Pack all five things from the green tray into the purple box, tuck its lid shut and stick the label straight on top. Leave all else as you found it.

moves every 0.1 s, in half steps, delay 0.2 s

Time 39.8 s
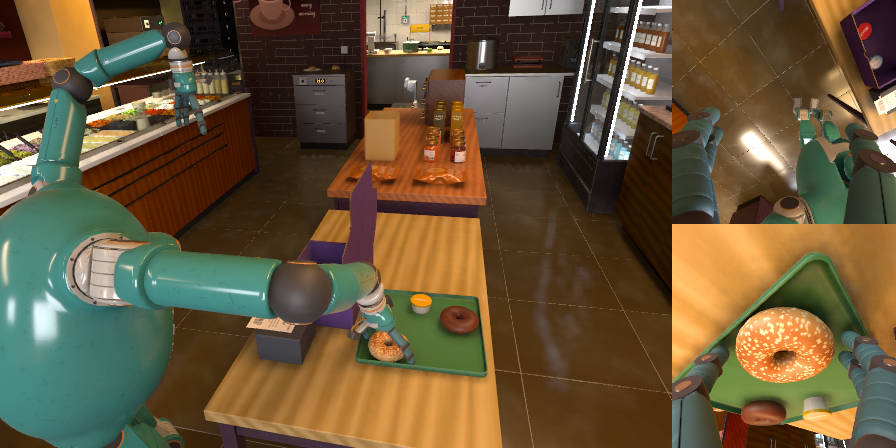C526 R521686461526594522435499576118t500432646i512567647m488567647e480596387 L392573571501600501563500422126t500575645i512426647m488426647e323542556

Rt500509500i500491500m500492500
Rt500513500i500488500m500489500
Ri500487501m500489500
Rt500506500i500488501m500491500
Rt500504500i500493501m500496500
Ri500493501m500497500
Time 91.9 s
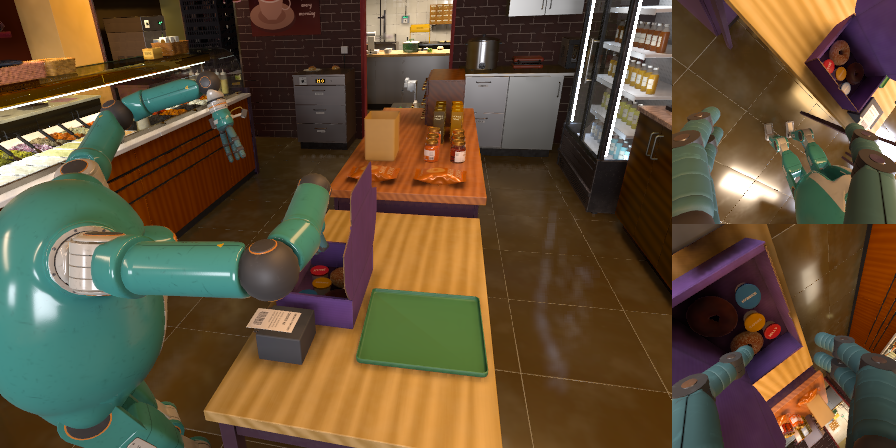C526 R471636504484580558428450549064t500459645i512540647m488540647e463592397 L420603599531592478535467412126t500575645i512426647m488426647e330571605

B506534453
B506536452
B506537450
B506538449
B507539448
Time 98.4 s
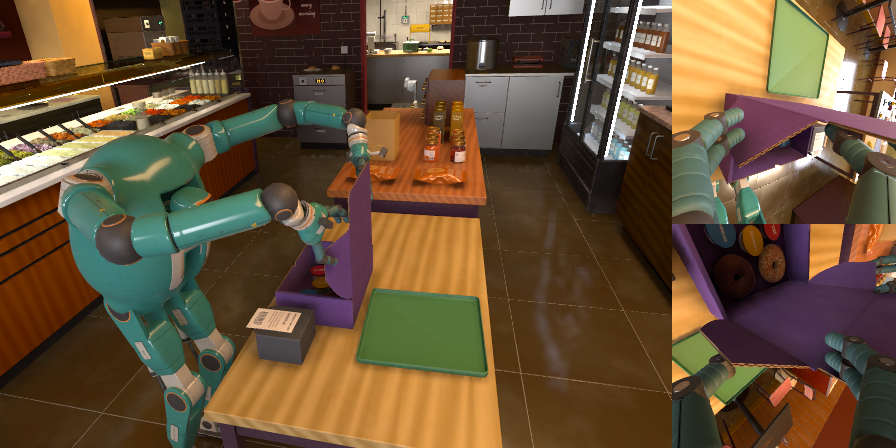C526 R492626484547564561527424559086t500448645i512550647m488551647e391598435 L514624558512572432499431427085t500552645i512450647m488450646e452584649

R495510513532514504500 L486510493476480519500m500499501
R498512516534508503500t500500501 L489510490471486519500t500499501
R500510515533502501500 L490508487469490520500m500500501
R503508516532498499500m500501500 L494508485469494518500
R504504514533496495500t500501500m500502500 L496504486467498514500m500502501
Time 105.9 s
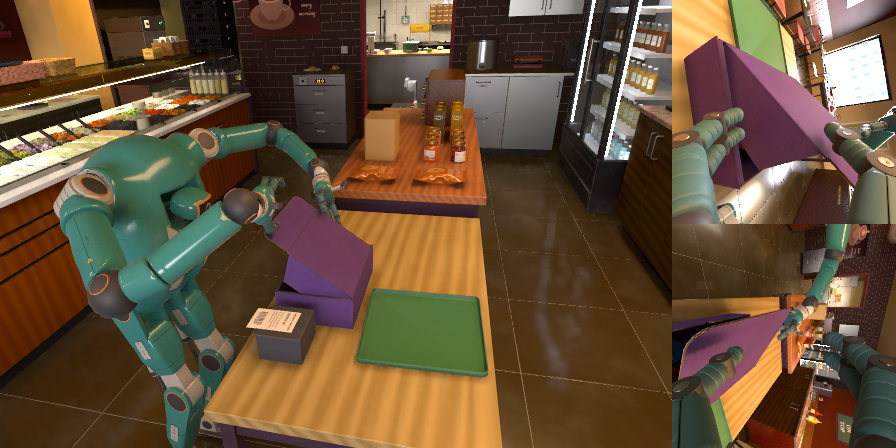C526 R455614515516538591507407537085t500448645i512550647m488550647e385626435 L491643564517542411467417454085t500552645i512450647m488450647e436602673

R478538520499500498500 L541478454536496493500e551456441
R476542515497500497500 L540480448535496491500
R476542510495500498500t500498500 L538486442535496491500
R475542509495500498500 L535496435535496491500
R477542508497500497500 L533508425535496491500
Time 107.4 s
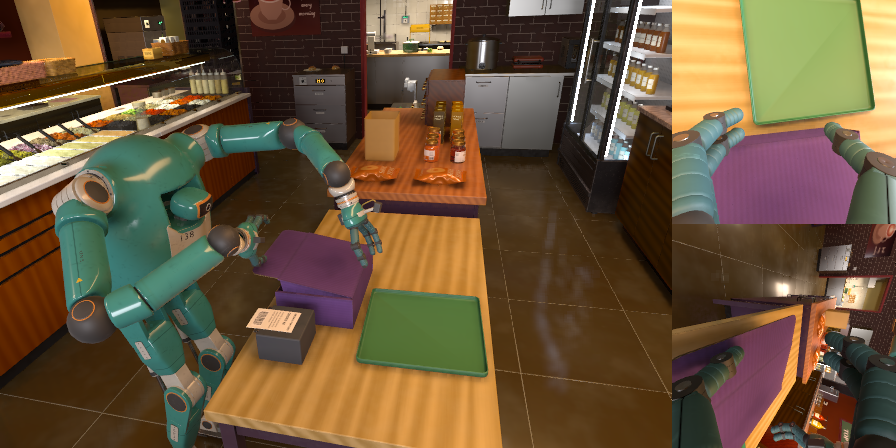C526 R441648523520546586501412547085t500449646i512550647m488550647e369640434 L516655508537590478464492407085t500552645i512450647m488450647e458593585

R493544505492500497500 L484554487514498496500
R494544507492502497500 L479540502509498496500
R495544509490502498500 L476522506
R497546508490502498500 L478508505
R499548507491502500500t500494500
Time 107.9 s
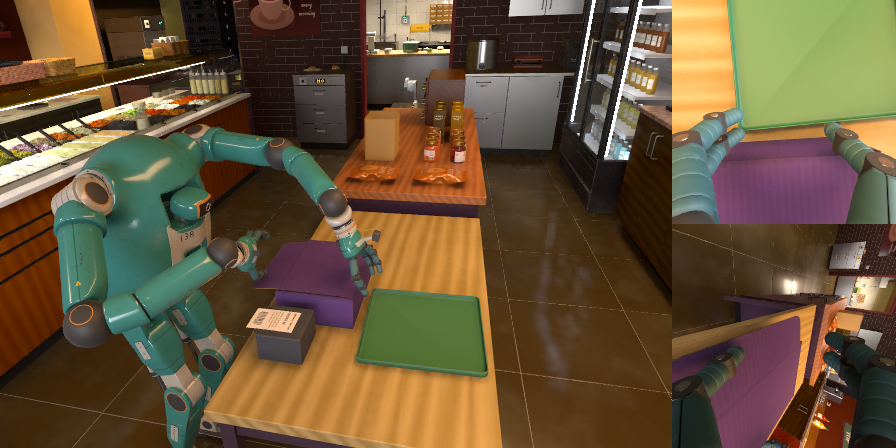C526 R439658525523551583499415552083t500451646i512550647m488550647e367642434 L513666504540591490465505406085t500552645i512450647m488450647e454599574

R501550506491500500500t500492500 L496502502
R503548503490500498500t500491500
R503546503490502498500t500491499
R505538502492502497500t500492499
R508524499493502499500
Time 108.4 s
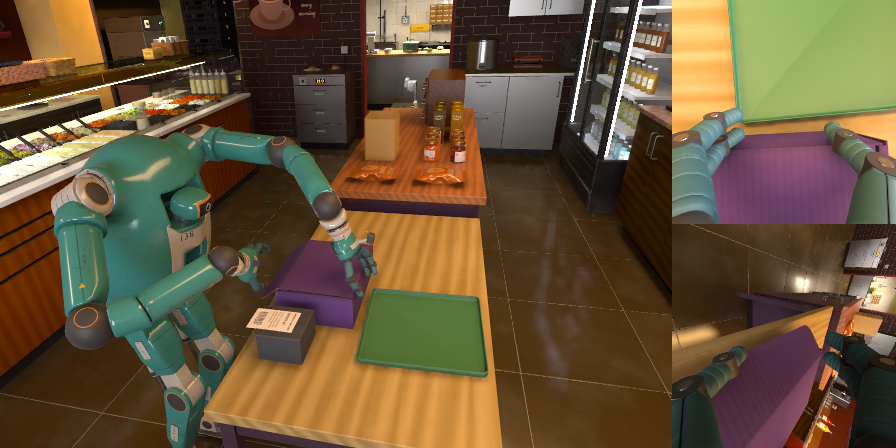C526 R439671526524558578498420560085t500448646i512550647m488550647e366645436 L511667505540591490466505406084t500552645i512450647m488450647e454598576

R520502496496504495500
R530482494498506494500t500499500
R537468490497508493500
R540456491496506491500t500502500 Lt500501500
R534446492497502493500t500502500 L493502499501504502500
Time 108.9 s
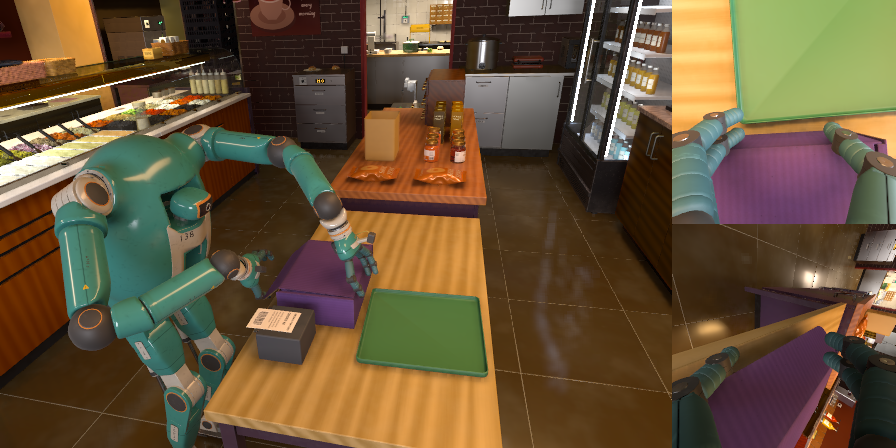C526 R442673526528560574500422563090t500444645i512550647m488550647e368645436 L511667505540591490466505406084t500551646i512450647m488450647e454598576

R525450493496500495500t500503500
R515470495t500503500
R508488499 Lt500501500
Rt500502501
hold
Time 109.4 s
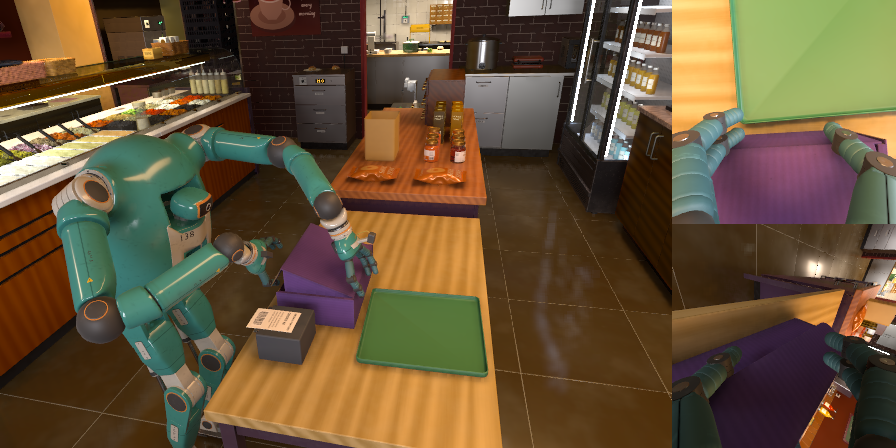C526 R448663525533562572499424565086t500447645i512550647m488550647e373641436 L511667505540591490466505406084t500551646i512450647m488450647e454598576

hold
R509486500498498496500
R515478500t500502500
R516472502496494495500
R514472503493492494500
R514470503491490493500
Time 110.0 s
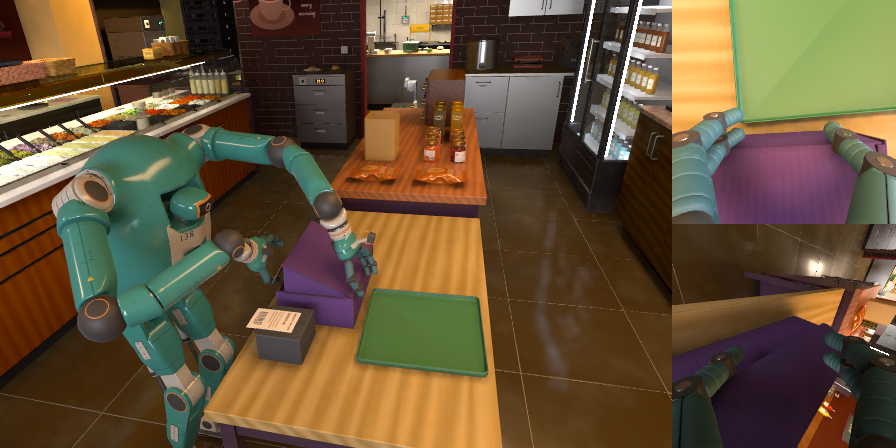C526 R450660524533562571497426567085t500449646i512550647m488550647e375639436 L511667505540591490466505406084t500551646i512450647m488450647e454598576

R513474501488486492500 Lt500502499
R520480500483482492500
R526492500481482491500
R526502500482482493500
R522510499482484495500t500500499
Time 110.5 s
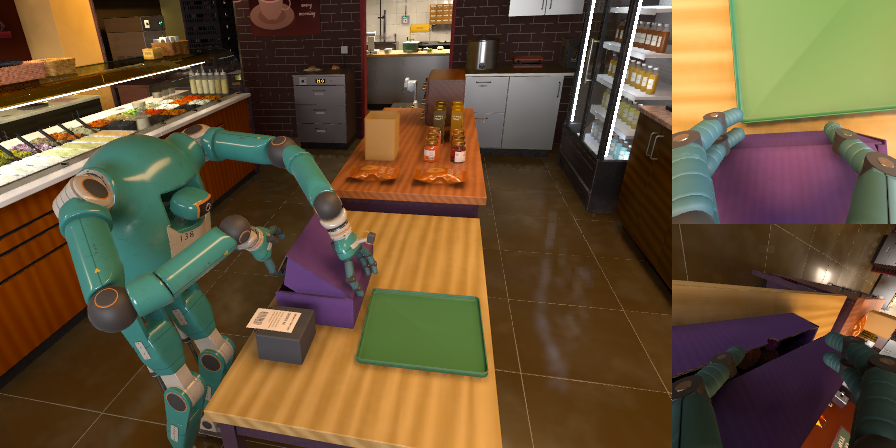C526 R453656524529568567486434574084t500449646i512550647m488550647e383633437 L511667505540591490466505406084t500552645i512450647m488450647e454598576

R513516501487488495500
R510520502489492496500
R505522502492494497500t500499500 Lt500501500
R503520501495494498500 L497498497
R502512499497496499500 L503482497
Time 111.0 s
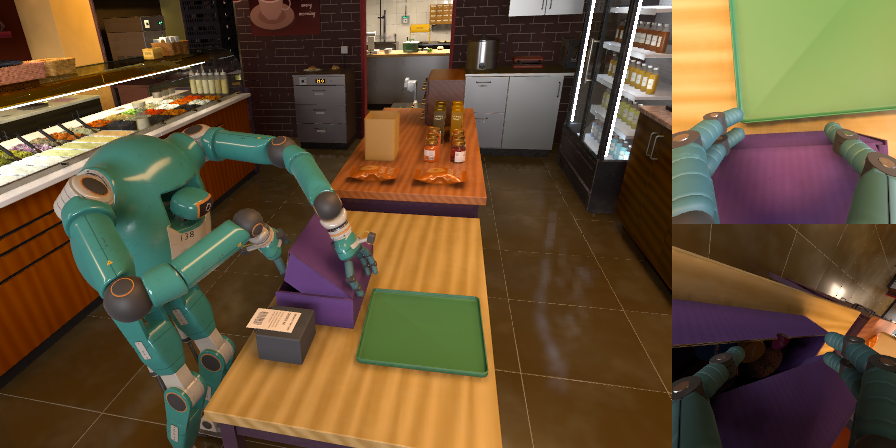C526 R456661524526576560475445580084t500449645i512550647m488550647e388632440 L511667505540591490466505406085t500552645i512450647m488450647e454598576

Rt500499501 L506462498t500501501
L498440512501498506500
R503500501500498500500 L486426528501492513500t500499500
L468424542501490517500
R501500502 L451430554502488521500e514438557
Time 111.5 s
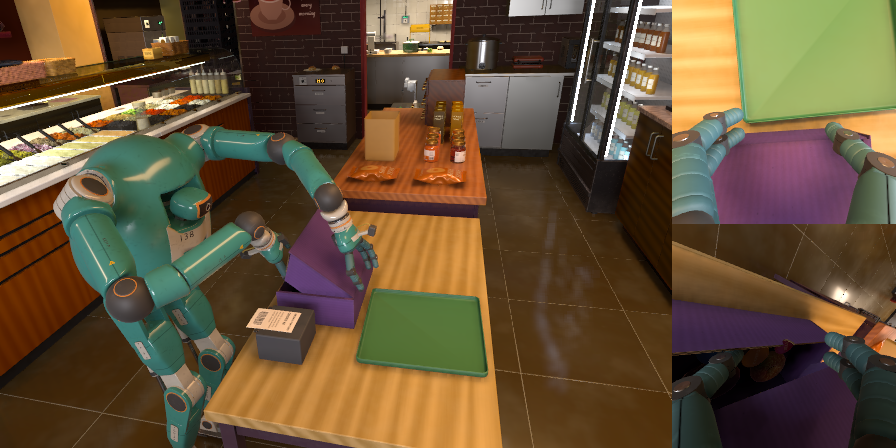C526 R456663524525576559474446580085t500448646i512550647m488550647e388632440 L510657506537592491466504406086t500553646i512450647m488450647e455591579

Rt500501500 L442438558503488523500
L438444558503490523500
L433456557502494521500
L432468554503496516500
L439492540503498512500
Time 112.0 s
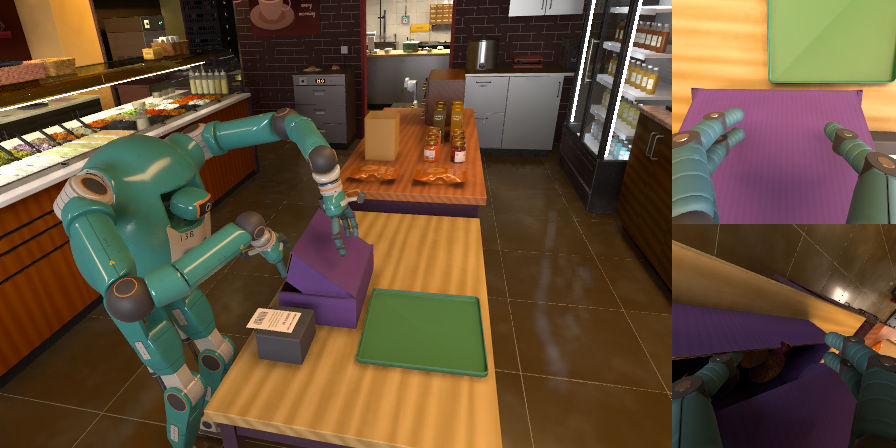C526 R456663524525576559474446580085t500448646i512550647m488550647e388632440 L494639522519598495475500403085t500552645i512450647m488450647e458578595

L454514524
Rt500501499 L469526514502500504500
L479526507
L484522503
Rt500501500
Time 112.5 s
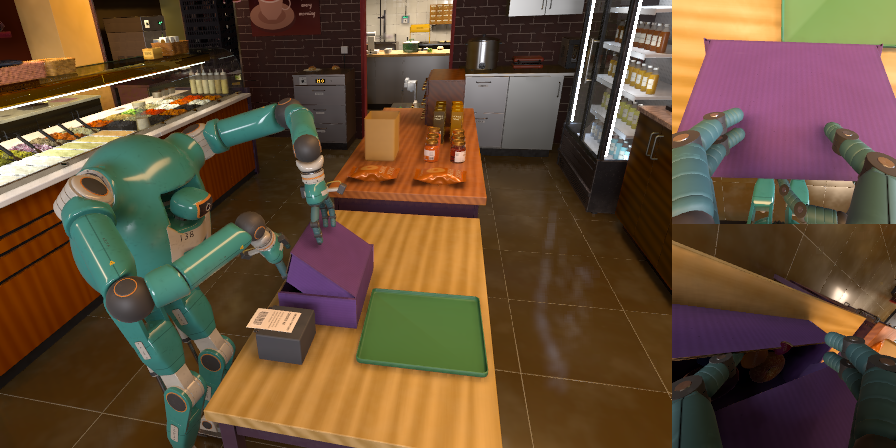C526 R457663524525576560474446580085t500448645i512550647m488550647e388632440 L483641529515599497476500403085t500552645i512450647m488450646e459576603

hold
hold
hold
R503498497507504497500t500507500i500494500m500494500 L494516501
R504498494515508494500t500512500i500488500m500488500 L490528502
R505500491518508492500t500511500i500488500m500488500 L488534503500496500500
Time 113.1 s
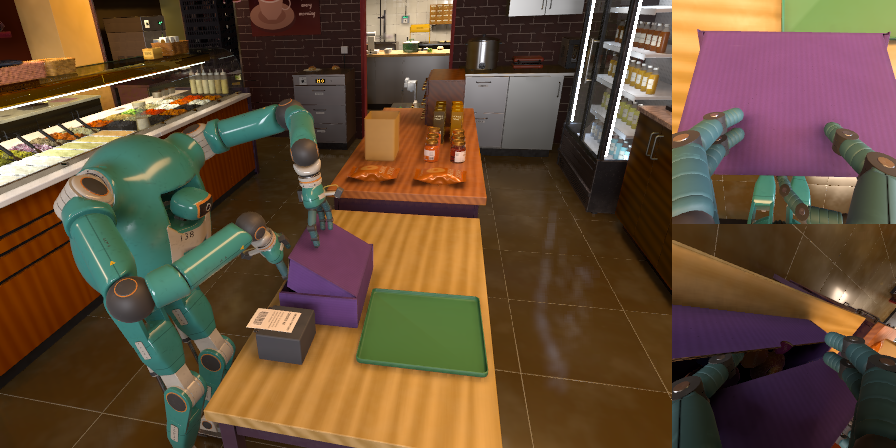C526 R457662524527575561474445579083t500450645i512549647m488549647e387633440 L482643529514599497476500403085t500552645i512450647m488449646e459577604

R505500491520508491500t500508500i500488500m500488500 L488534503
R506498493518510490500t500506500i500488500m500488500 L490532502498496501500
R503496492516508491500t500508500i500488500m500488500 L490530502
R498486490t500511500i500488500m500488500 L492524501
R491474484504502498500t500512500i500488500m500488500 L494520501
